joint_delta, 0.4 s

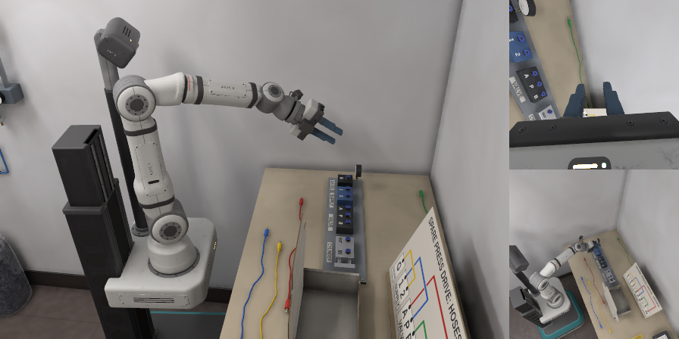R joints -24 -9 116 -52 28 -20, 561 131 303, 85 -3 -53, 53 -14 84, 27. Torso joints 322. Base. Camera 438 -1088 965, -8 84 -54, 100 7 -5

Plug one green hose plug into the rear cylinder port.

R564569455776405566500
